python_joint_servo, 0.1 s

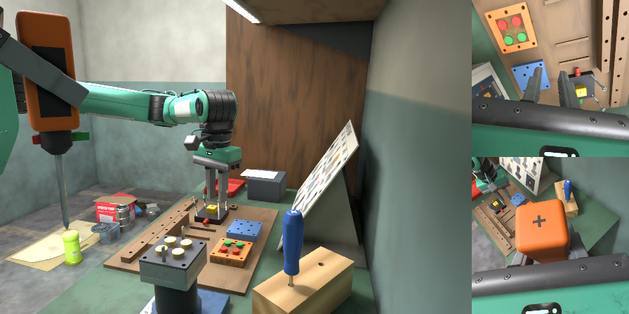R joints 120 74 -98 127 -84 51 -164, 537 -241 375, 59 52 -62, 66 -75 0, 42. L joints 78 29 -77 89 79 -98 -67, 636 129 122, -1 1 -100, -82 58 1, 24. Torso joints 641. Base. Camera 736 -549 387, -8 97 -24, 100 8 1
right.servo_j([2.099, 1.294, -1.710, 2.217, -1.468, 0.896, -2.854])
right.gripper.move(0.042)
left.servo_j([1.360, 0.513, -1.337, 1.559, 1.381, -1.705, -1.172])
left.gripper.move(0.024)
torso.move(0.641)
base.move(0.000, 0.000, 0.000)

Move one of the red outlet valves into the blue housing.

right.servo_j([2.100, 1.294, -1.709, 2.217, -1.466, 0.897, -2.854])
right.gripper.move(0.032)
left.servo_j([1.347, 0.426, -1.360, 1.490, 1.353, -1.670, -1.310])
